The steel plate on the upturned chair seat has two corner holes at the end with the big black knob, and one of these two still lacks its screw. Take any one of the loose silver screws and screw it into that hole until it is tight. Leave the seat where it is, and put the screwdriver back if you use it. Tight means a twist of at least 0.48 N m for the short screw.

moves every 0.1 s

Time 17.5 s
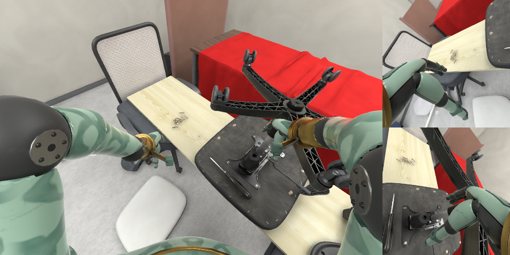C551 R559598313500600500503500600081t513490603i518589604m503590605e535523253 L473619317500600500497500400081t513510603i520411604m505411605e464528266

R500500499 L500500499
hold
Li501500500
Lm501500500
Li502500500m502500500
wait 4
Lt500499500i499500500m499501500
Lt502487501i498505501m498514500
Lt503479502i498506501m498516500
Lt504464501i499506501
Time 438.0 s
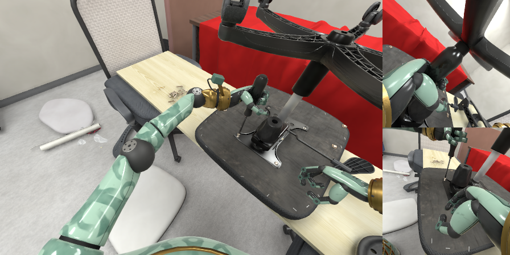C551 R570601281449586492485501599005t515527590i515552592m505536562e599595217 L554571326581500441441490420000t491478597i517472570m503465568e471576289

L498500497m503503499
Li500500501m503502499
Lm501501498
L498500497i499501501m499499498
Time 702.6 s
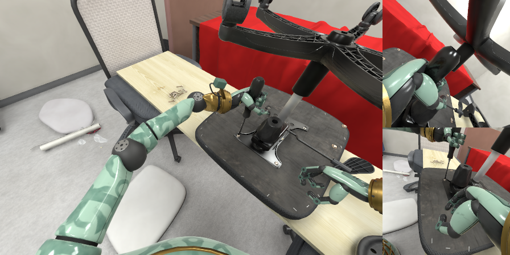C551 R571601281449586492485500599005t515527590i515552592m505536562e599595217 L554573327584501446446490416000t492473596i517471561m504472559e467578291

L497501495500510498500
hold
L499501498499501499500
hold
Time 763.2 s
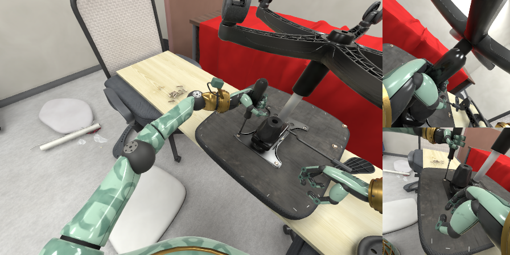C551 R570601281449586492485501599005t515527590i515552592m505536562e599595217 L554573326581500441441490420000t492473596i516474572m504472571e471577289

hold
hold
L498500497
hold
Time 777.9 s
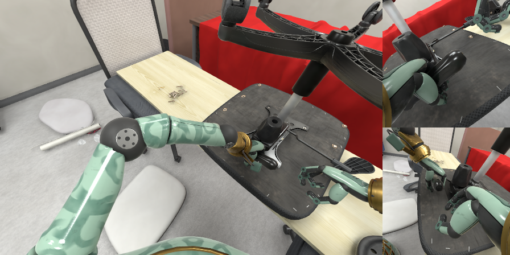C551 R570601281449586492485501599005t515527590i515552592m505536562e599595217 L551614303523593471426498432000t495469599i517473576m505470578e473554285

Li498506500m500502504
Li497507498m500502505
Lt501498500i497507498m500501505
Li498504501m500500505
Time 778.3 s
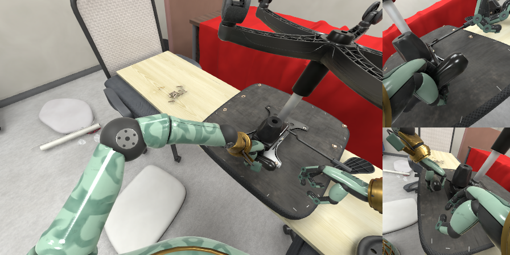C551 R570601281449586492485501599005t515527590i515552592m505536562e599595217 L551614303523593471426498432000t494470599i515479577m505472583e473554285

Lt502497501i500499506m500499506
Lt500500499i500499505m499494509
Lt500500499i501497507m499491511
Lt500500499i501496507m500490510
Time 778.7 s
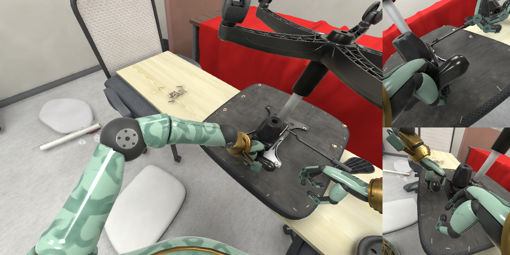C551 R570601281449586492485501599005t515527590i515552592m505536562e599595217 L551614303523593471426498432000t494470599i515477585m504466593e473555285

Li502495507m500492508
Li501495507m500495506
Li501497505m500496505
Li500500503m500497504
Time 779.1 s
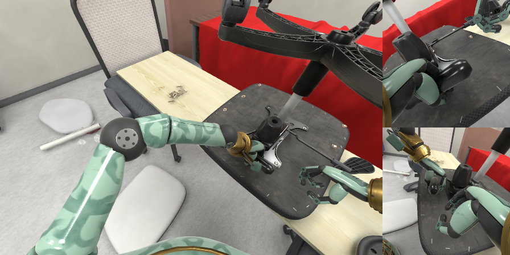C551 R570601281449586492485501599005t515527590i515552592m505536562e599595217 L551614303523593471426498432000t494470599i516471593m504460600e473554285

Li500502501
Li499504500
Li498504500
Li498502500
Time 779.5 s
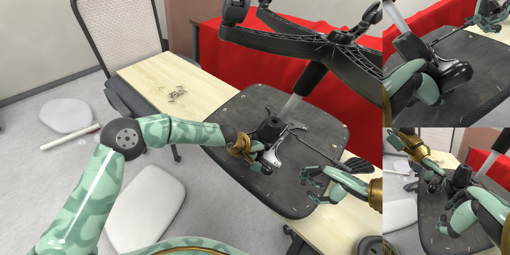C551 R570601281449586492485501599005t515527590i515552592m505536562e599595217 L551614303523593471426498432000t494471599i516473595m504458602e473554285

Li500498503
Li502493505
Lt500499500i502495504m499492503
Lt500501500i505482508
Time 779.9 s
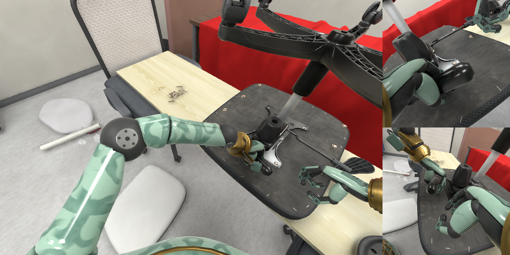C551 R570601281449586492485501599005t515527590i515552592m505536562e599595217 L551614303523593471426498432000t494471599i517467600m504454603e473554285

Li503481508
Li501480506
Lt500499500i498481504
Lt500499500i499486502
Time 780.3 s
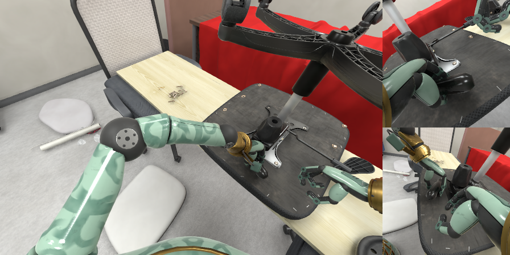C551 R570601281449586492485501599005t515527590i515552592m505536562e599595217 L551614303523593471426498432014t493472599i519441609m503449605e473554285

Li501501500
Li502512498m501501500
Li501514498m501502500
Li500509498
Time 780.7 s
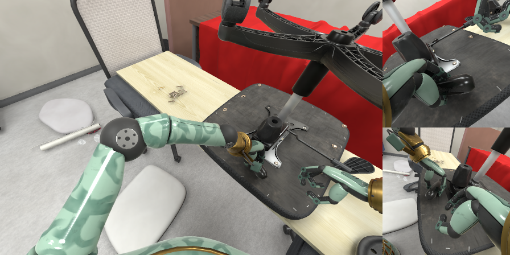C551 R570601281449586492485501599005t515527590i515552592m505536562e599595217 L551614303523593471426498432010t493473599i521450607m504450605e473554285

Li499506499m500502500
Li499508498
Li499509498
Li498509497m499499500
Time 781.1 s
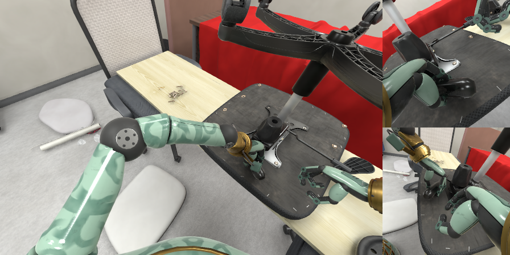C551 R570601281449586492485501599005t515527590i515552592m505536562e599595217 L551614303523593471426498432009t491474599i521454607m504451605e473554285

L499500498i498505498e498509504
Li499498500e494516508
Le493520509
Le494522508
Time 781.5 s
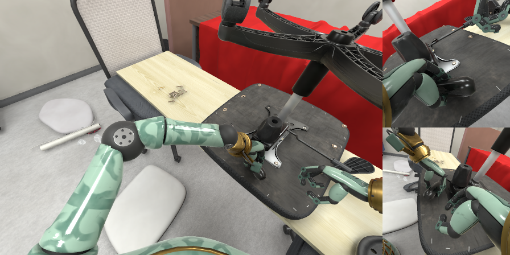C551 R570601281449586492485501599005t515527590i515552592m505536562e599595217 L551614303523593471426498432010t492473599i521452607m503450606e470559287

Le495524507
Li500503500e496526506
L499500499500499500500i500504499e499522504
L499500499500496500500i499506498e500510501
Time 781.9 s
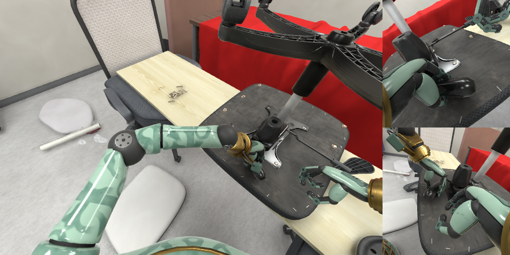C551 R570601281449586492485501599005t515527590i515552592m505536562e599595217 L551615303524593471427497431009t492473599i521453607m503450606e468570290

L499500499500493500500
L499499499500490500500i498505498
L499499500500488499500
L499500500500487500500
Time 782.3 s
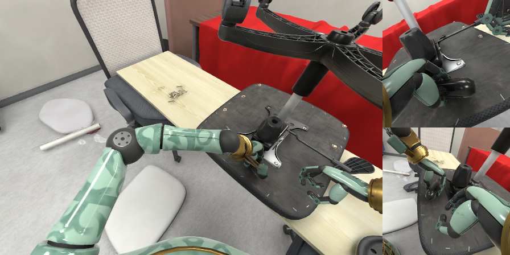C551 R570601281449586492485501599005t515527590i515552592m505536562e599595217 L551614304529593475439498420008t492474599i520455606m503450606e468567290

L499500500500487500500
L499499500500487500500
L499499500500487500500
L499499500500488500500
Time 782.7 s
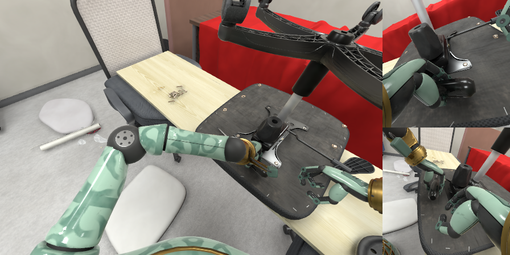C551 R570601281449586492485501599005t515527590i515552592m505536562e599595217 L551614305533593482457497410008t491474599i520455606m503450606e470564289

L499500499500490500500
L499500499500493500500
L499499500501496500500
hold
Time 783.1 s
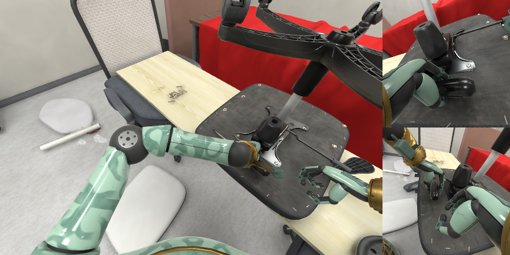C551 R570601281449586492485501599005t515527590i515552592m505536562e599595217 L551614305534593485465498406008t491474599i520455606m503450606e472563288

L498500499500499500500
hold
hold
Lt498512500i501491501m501489500
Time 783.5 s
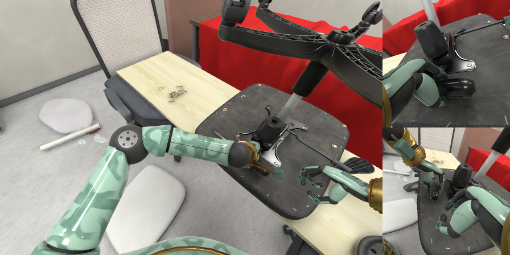C551 R570601281449586492485501599005t515527590i515552592m505536562e599595217 L551614305534593485466498406009t491474599i520455606m503450606e472563288

Lt495522500i500491501
Lt495522500i499491501m501488500
Lt496517499i500491500m500490500
Lt500508500i500491499
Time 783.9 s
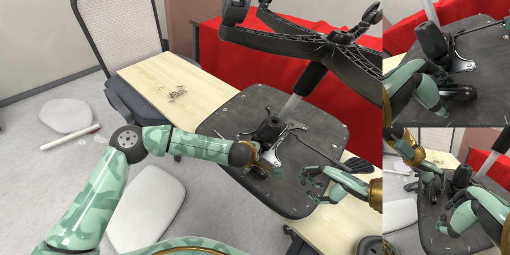C551 R570601281449586492485501599005t515527590i515552592m505536562e599595217 L551614305534593485466498406045t486497599i520444606m504435606e472563288

Lt503502501i499490499
Lt504499502i499490500
Lt504498502i498493500
hold
